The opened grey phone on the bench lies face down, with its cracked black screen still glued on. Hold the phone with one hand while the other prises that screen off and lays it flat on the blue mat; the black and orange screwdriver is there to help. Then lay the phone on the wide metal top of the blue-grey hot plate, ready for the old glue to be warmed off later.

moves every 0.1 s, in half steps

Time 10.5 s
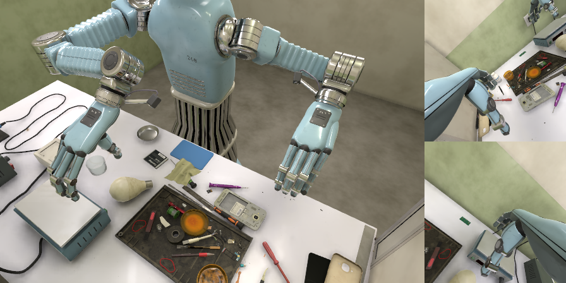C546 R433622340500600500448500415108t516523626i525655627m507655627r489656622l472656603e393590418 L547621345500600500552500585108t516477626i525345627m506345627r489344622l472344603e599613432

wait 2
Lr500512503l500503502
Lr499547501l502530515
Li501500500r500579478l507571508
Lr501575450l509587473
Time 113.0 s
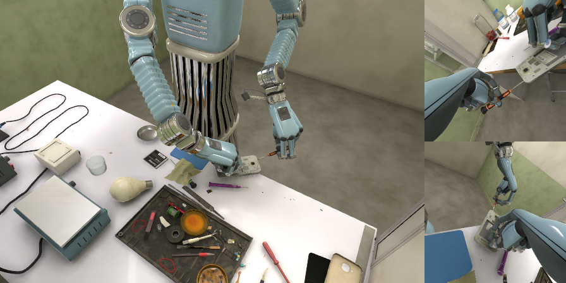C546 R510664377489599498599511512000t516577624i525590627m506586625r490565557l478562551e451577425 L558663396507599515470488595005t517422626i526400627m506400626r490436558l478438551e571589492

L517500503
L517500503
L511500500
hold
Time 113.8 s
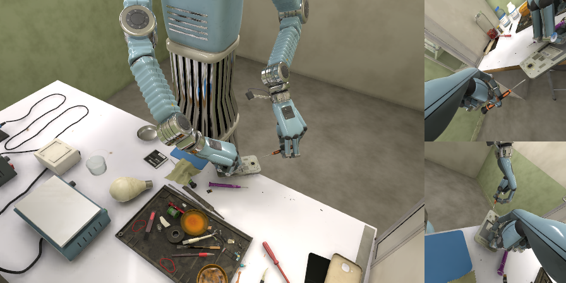C546 R510664377489599498599511512000t516577624i525590627m506586625r490565557l478562551e451577425 L562663397508598516470487594005t517422627i526400627m506400627r490436558l478438551e573587493

R496504504 L520482491499512501500
R497484503500500497500t501505498 L540462483497522503500
R503470500499510493500t500493503i502509503m501513504r500500502l501500502 L549450479497530506500
R504466501496520493500t500472506i504535506m502536506r500499509l501499504 L547448479496534507500
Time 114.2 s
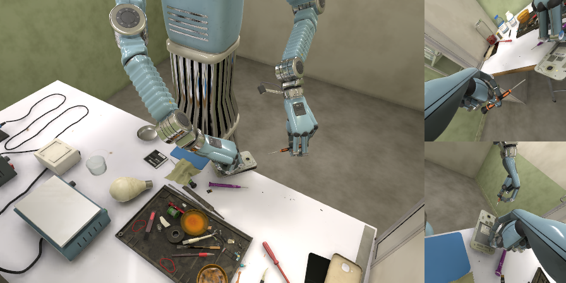C546 R510661377490600498599510509000t517578624i525589627m506589626r490565558l478562551e443574423 L569656394508599513484488598005t517422627i526400627m506400627r490436558l478438551e585576490

R504478504494528492500t499462504i501553501m501550503r500500509l502497509 L532456467494534506500
R504488504494532489500t500461500i499544498m500540500r500499511l501499509 L514470452496534504500
R506494506494534489500t500475497i497526495m499524497l501500506e449496509 L496484439496534504500
R506496506494534492500i498510498m500513497l501500502e463488503 L483492432496534504500
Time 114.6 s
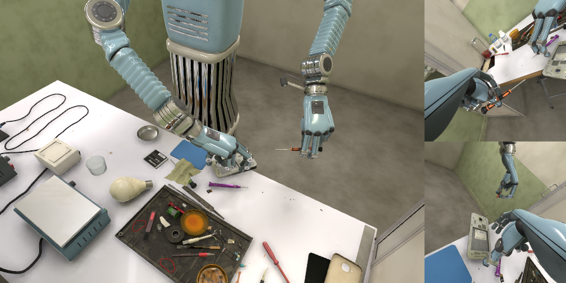C546 R511658377496600495599503485091t516534629i526643629m507639629r491563570l479561561e429571424 L572649384507599508510491599005t517422627i526400627m506400627r490436558l478438551e601561476

R508496506494534492500i499504499l501500502e480474492 L480494429494532506500
R508496506494534489500e503456480 L480496429496532507500
R510496507494534489500e523446472 L476496428497534506500
R508496506494534489500e534454474 L476496428496534504500
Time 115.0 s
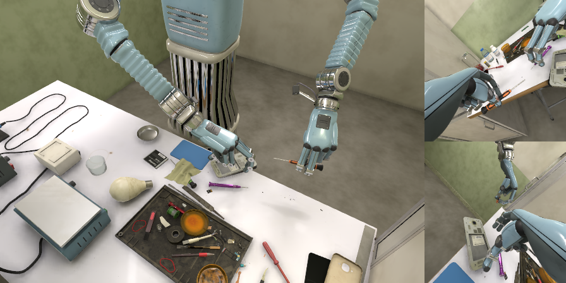C546 R514657379502600491592495460099t516531627i525647628m507647627r491563571l479560563e429562420 L567648368504600504536495593005t517422627i526400627m506400627r490436558l478438551e607554453

R506496503494534492500e528474486 L477496429494532506500
R504496504493534493500 L479496434496532504500
R506496506493534493500e508514503 L483494446497524503500
R507496504494534492500e497532511 L489496463497516503500
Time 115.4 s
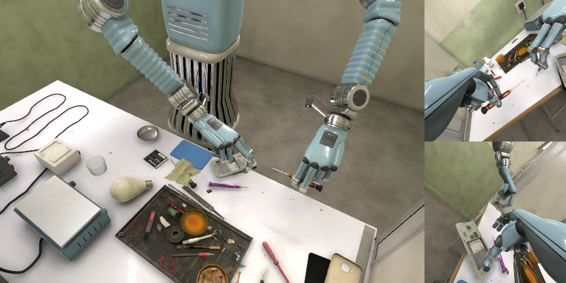C546 R515656379505599486577487438099t516531627i525647628m507647627r491563571l479560563e433560418 L563647354501600500556499583005t517422627i526400627m506400627r490436558l478438551e607549431

R508496506494534492500e496544518 L494498483499508501500
R507496507493534493500e496552524
R509496508494534492500e497560528
R508498506494534492500e500566534 L499500501t501483493
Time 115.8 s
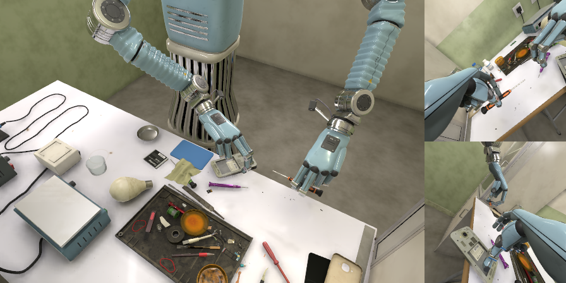C546 R517655380507598480558480421099t516531627i525647628m507647627r491563571l479560563e432571423 L562647351500600500559500581005t517422627i526400627m506400627r490436558l478438551e606548428

R508498506494534492500e506570540
R508496506491534492500e511570545
R508496506491534492500e520570548
R508496506494534492500e526566551
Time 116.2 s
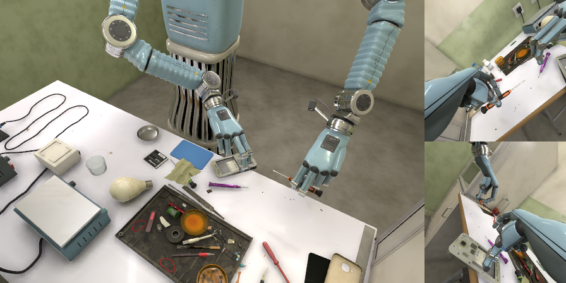C546 R519654381507596474534473410099t516531627i525647628m507647627r491563571l479560563e435586432 L562647351500600500559500581005t516422626i526400626m506400627r490436558l478438551e606548428

R507496504496528493500e526558551
R504498504494522494500e524548547
R504498504496516496500e520536537
R503498503497512497500
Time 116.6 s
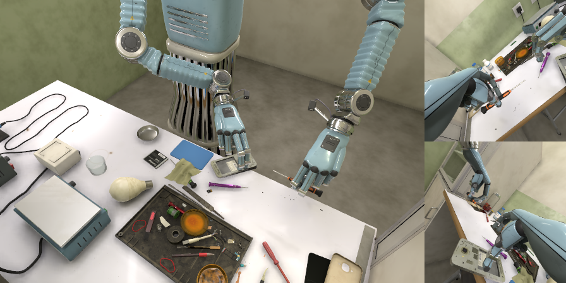C546 R520654382506595470516469406099t516531627i525647628m507647627r491563571l479560563e440597442 L562647351500600500559500581005t516422626i526400626m506400627r490436558l478438551e606548428

hold
hold
hold
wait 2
L500498503
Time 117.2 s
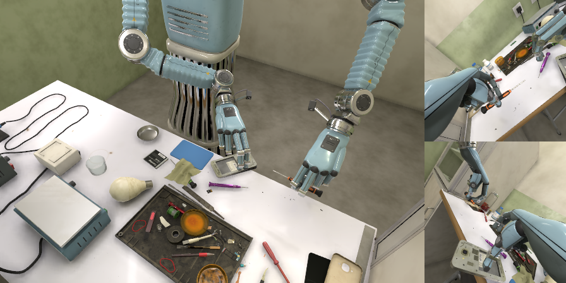C546 R520653382506595469513469406099t516531627i525647628m507647627r491563571l479560563e441598443 L562647351500600500559500581005t516422626i526400626m506400627r490436558l478438551e606548428

L499498504
hold
L499498501
hold
hold
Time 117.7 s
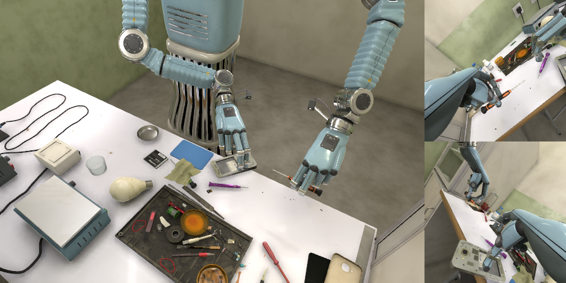C546 R520654382506595469514469406099t516531627i525647628m507647627r491563571l479560563e441598443 L562647352500600500559500581005t516422626i526400626m506400627r490436558l478438551e606548428

R494512506500486500500e475506511
R489526511500472500500e452508517
R486532514499470499500e453502513
R489534511499476499500
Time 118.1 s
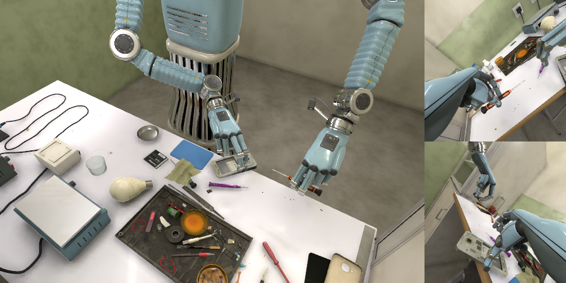C546 R518659384512595470530468410099t516531627i525647628m507647627r491563571l479560563e433598445 L562647352500600500559500581005t516422626i526400626m506400627r490436558l478438551e606548428

R496536507500486500500
R500536503
R501528501
R499522501
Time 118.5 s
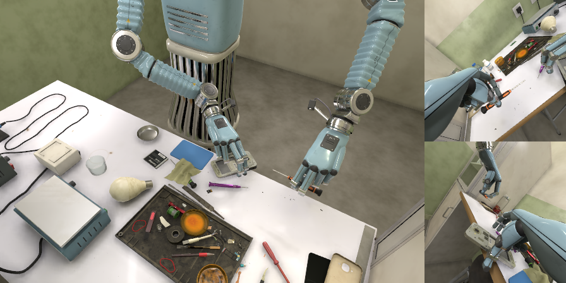C546 R518666384513595471534468411099t516531627i525647628m507647627r491563571l479560563e434600447 L562647352500600500559500581005t516422626i526400626m506400627r490436558l478438551e606548428

R499520501
R500518500
R500510500
hold
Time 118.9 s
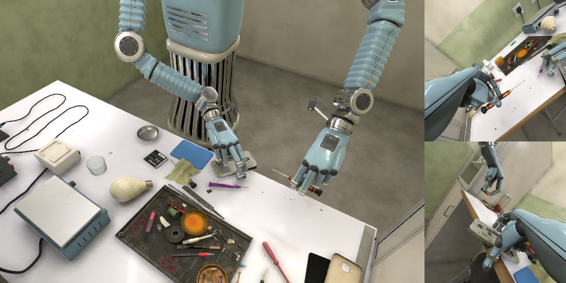C546 R518669384513595471533468411099t516531627i525647628m507647627r491563571l479560563e435601449 L562647352500600500559500581005t516422626i526400626m506400627r490436558l478438551e606548428

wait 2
Rt500502503i500496500m500495500
Rt500506501
Ri500495500m500495500
Rt500502497i500495500m500495500
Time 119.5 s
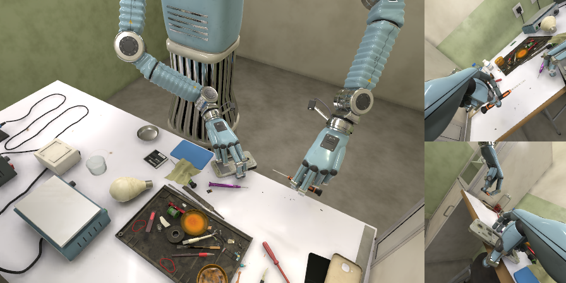C546 R518669384513595471533468411089t516537628i525642628m507641627r491563571l479560563e435601449 L562647352500600500559500581005t516422626i526400626m506400627r490436558l478438551e606548428

Rt500499498i500495500m500495500
Ri500495500m500495500
Rt500503499i500495500m500495500
Ri500495500m500495500
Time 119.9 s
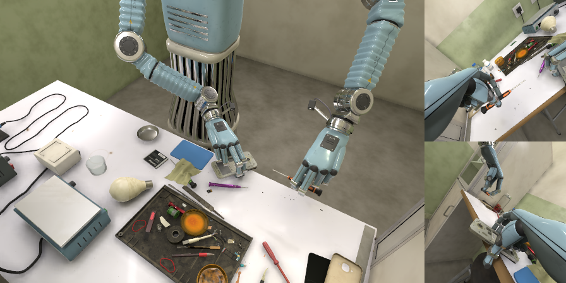C546 R518669384513595471533468411082t516536627i525635627m507635627r491563571l479560563e435601449 L562647352500600500559500581005t516422626i526400626m506400627r490436558l478438551e606548428

Rt500505500i500495500m500495500
Rt500505500i500495500m500495500
Rt500499500i500495500m500499500
Rt500501500i500498500m500497500l501500499
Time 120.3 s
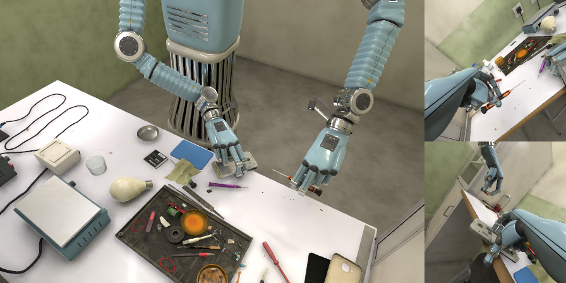C546 R518669384513595471533468411078t516538627i525632627m507633627r491563571l479560563e435601449 L562647352500600500559500581005t516422626i526400626m506400627r490436558l478438551e606548428

Rt500504501i500496500m500495500r500500496l501500497
Rt500509501i500495500m500494500l501500496
Rr500500496
Rt500508501i500494501m500493500r500500496l501500496
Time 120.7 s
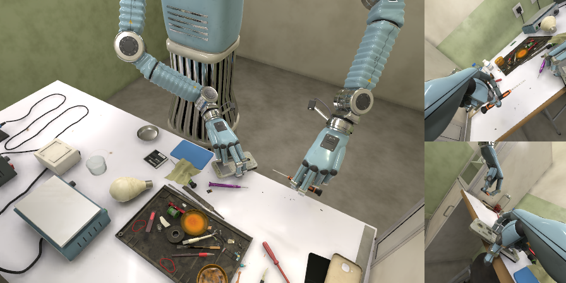C546 R518669384513595471533468411075t516541628i526632627m507633627r491563567l480560559e435601449 L562647352500600500559500581005t516422626i526400626m506400627r490436558l478438551e606548428

Ri499493501r500500496
Rr499500496l501500497
Rr499500496l500500497 Lt503484494m500509497
R499496501
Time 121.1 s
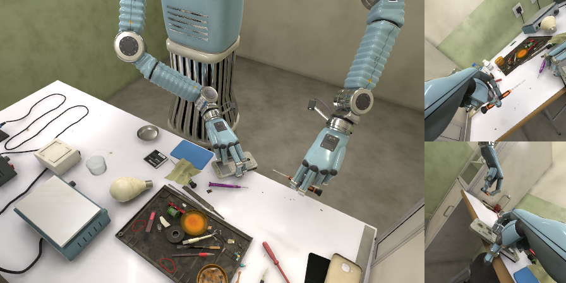C546 R518669384513595471533468411074t516542628i525632628m507633627r491562563l479561555e435601449 L562647352500600500559500581005t516422626i526400626m506400627r490436558l478438551e606548428

R499490501i500493500r500500496l500500497
R500484500
R500480500r500501497l500501497
R500474500
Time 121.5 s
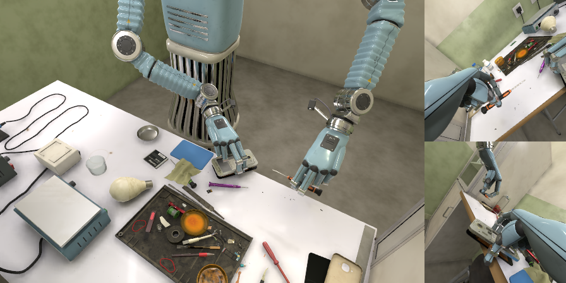C546 R518665384512595471533468411074t516541628i526632628m507632627r491563559l478562552e434600448 L562647352500600500559500581005t516422626i526400626m506400627r490436558l478438551e606548428

R499470499
R497468500r499502499l500501499
R499466501
R500474500
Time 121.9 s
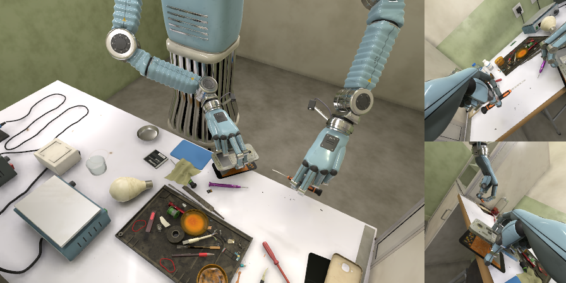C546 R518659384513595471533468411074t516541628i526632628m507632627r490564558l478563551e431599447 L562647352500600500559500581005t516422626i526400626m506400627r490436558l478438551e606548428

R500488500
hold
hold
R483478494500506500500
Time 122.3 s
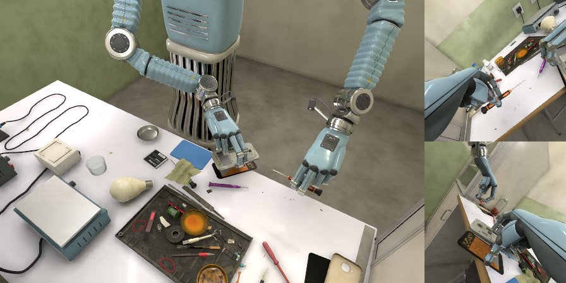C546 R518658384512595471533469411074t516541628i526632628m507632627r490564558l478563551e430598446 L562647352500600500559500581005t516422626i526400626m506400627r490436558l478438551e606548428

R465458485500512500500
R455446480500516500500e467480487
R452444477500518500500e469478486
R449446477500518500500e469480492
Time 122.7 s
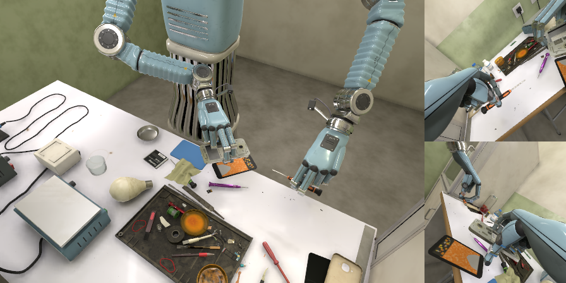C546 R508646379509595470522469408074t516541628i526632628m507632627r490564558l478563551e424595444 L562647352500600500559500581005t516422626i526400626m506400627r490436558l478438551e606548428

R445448476500518500500e469482494 L497500500
R438454475500520500500e467482499 L473502496
R429462472500520500500e465482501 L446504492
R419472470500522500500e463484506 L424504486
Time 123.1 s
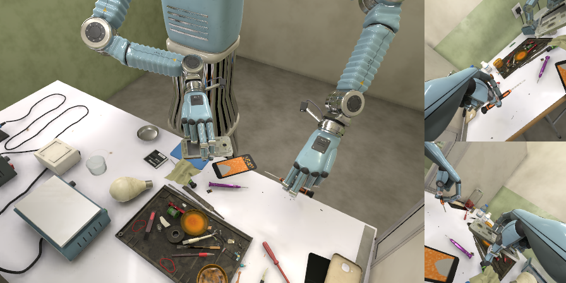C546 R493637374505595469508469405074t516541628i526632628m507632627r490564558l478563551e416591444 L554648350500600500558500581005t516422626i526400626m506400627r490436558l478438551e605551427

R412482472500522500500e463486509 L408506485
R411490470500522500500e463486511 L401506483
R409494469499522501500e465488513 L401506483
R408496470499522501500e467488513 L402506482
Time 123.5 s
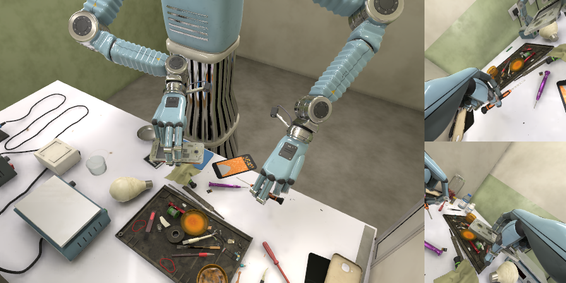C546 R473635367499595469492469405074t516541628i526632628m507632627r490564558l478563551e408587446 L533650346501600500559500581005t516422626i526400626m506400627r490436558l478438551e601561421

R408498470500522500500e470488513 L407510483
R408498470500522500500e472486511 L422518487
R408498470500522500500e476486510 L442528490
R409498472500522500500e477486509 L462538493
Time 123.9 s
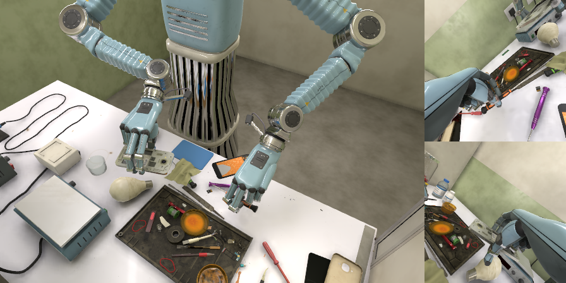C546 R453634360495595470477469408074t516541628i526632628m507632627r490564558l478563551e402584448 L518655343500600500559500581005t516422626i526400626m506400627r490436558l478438551e593573415

R409496472500522500500e480486506 L473544496
R409496472500522500500e482488504 L482542499
R408496470501522501500e486488503 L487536499
R408496470501522501500e489488500 L494528500
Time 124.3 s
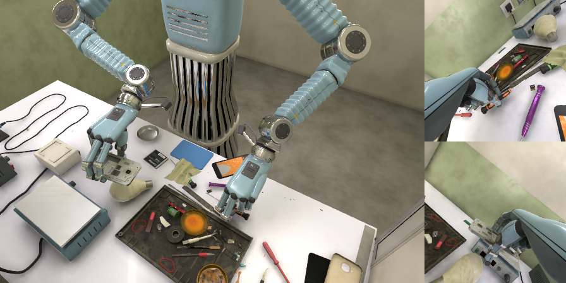C546 R433634353490595472462470413074t516541628i526632628m507632627r490564558l478563551e398582450 L514664343500600500559500581005t516422626i526400626m506400627r490436558l478438551e588582415

R411496470499522501500e492486497 L499520501
R415498472499520501500e493488496 L500510500
R421496475500518500500e496490496
R441498483500514500500e499492496
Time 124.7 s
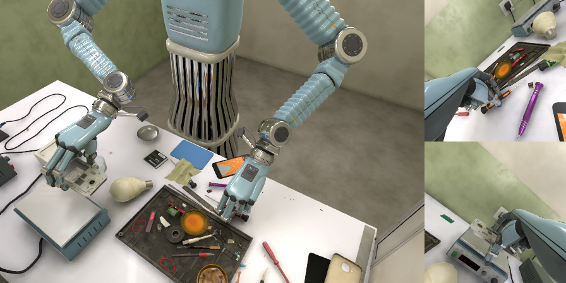C546 R415633348486595474450470419074t516541628i526632628m507632627r490564558l478563551e396579449 L514665343500600500559500581005t516422627i526400626m506400627r490436558l478438551e586583416

R463496489499510501500
R484498496
hold
hold
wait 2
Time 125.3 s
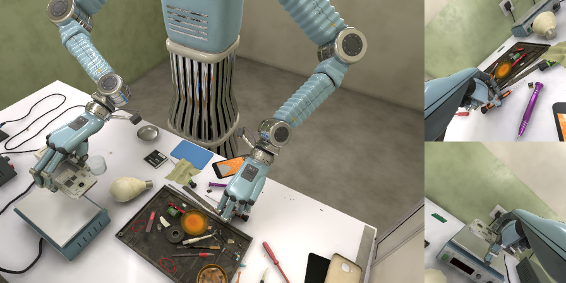C546 R411633347485595474447470421074t516541628i526632628m507632627r490564558l478563551e396578448 L514666343500600500559500581005t516422626i526400626m506400627r490436558l478438551e586583416

Lt501487495i499507498m500507498
Lt500496498i499503499m500502499
Lt500501500i500499500m500499500
Lt500503500i500497500m500497500
